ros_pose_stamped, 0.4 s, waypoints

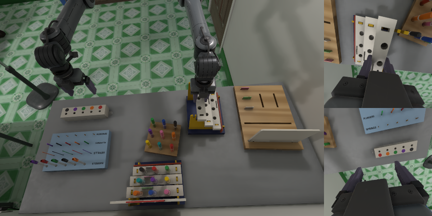R 260 -250 253, 0 0 -100, 0 -100 0, 94. L 296 264 174, 0 0 -100, -6 -100 0, 36. Base. Camera 684 143 838, -47 -7 -88, 3 99 -10
right_pose: {position: {x: 0.2598, y: -0.2503, z: 0.2531}, orientation: {x: 1.000, y: 0.001, z: 0.001, w: 0.002}}
right_gripper: {position: 0.0940}
left_pose: {position: {x: 0.2959, y: 0.2641, z: 0.1743}, orientation: {x: -1.000, y: 0.028, z: -0.001, w: 0.002}}
left_gripper: {position: 0.0357}
base: {forward: 0.0000, left: 0.0000, turn_left: 0.000}

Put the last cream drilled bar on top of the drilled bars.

right_pose: {position: {x: 0.2594, y: -0.2507, z: 0.2532}, orientation: {x: 1.000, y: 0.001, z: 0.001, w: 0.002}}
left_pose: {position: {x: 0.2960, y: 0.2594, z: 0.1654}, orientation: {x: -1.000, y: 0.028, z: -0.004, w: 0.000}}
left_gripper: {position: 0.0000}
base: {forward: -0.0002, left: 0.0000, turn_left: 0.000}
